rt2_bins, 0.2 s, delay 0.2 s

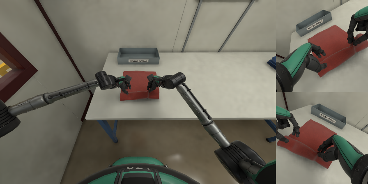R 519 -76 879, 2 31 -95, 100 8 4, 0, tips 15 36 125, 24 52 126, 6 51 126, -10 43 56, -22 42 51. L 518 66 871, -1 -29 -96, -99 10 -2, 27, tips 15 -26 125, 27 -68 127, 4 -68 124, -10 -40 64, -21 -40 56. Base. Head 0 46. Camera 114 0 1340, 64 0 -77, 0 -100 0

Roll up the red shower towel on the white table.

0 128 128 128 128 128 128 255 128 128 128 128 128 128 128 128 128 128 128 128 128 128 128 130 128 122 129 128 128 169 128 127 128 127 129 127 129 129 128 128 128 128 128 128 129 128 128 128 128 128
